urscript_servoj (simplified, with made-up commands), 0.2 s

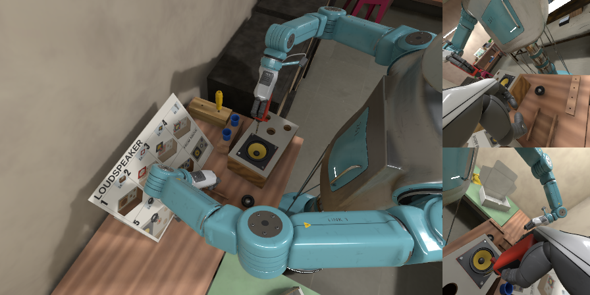R joints 72 46 -64 115 91 -68 -17, 404 -96 1102, 1 3 -100, 15 99 3, 35, tips 17 19 124, 23 70 126, 4 70 125. L joints 95 26 -120 53 -34 82 64, 501 200 1003, 0 0 -100, 63 78 0, 5, tips 17 -33 107, 18 -61 108, 6 -44 74. Torso joints 400. Base. Camera 378 436 1734, 15 -48 -87, -95 -30 0
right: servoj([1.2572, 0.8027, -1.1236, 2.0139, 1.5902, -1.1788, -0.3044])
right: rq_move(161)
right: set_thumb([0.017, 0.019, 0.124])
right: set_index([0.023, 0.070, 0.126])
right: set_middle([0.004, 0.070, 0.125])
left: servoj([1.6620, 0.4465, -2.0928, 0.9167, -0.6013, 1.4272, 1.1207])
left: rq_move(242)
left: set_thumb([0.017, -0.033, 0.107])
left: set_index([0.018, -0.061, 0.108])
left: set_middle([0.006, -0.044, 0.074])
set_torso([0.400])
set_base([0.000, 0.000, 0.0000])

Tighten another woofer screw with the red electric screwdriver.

right: servoj([1.2552, 0.8274, -1.1174, 2.0036, 1.5906, -1.1818, -0.3062])
right: rq_move(201)
right: set_thumb([0.021, 0.056, 0.112])
right: set_index([0.021, 0.044, 0.117])
right: set_middle([0.005, 0.055, 0.119])
left: servoj([1.6628, 0.4475, -2.0931, 0.9183, -0.6017, 1.4269, 1.1211])
left: rq_move(243)
left: set_thumb([0.018, -0.033, 0.107])
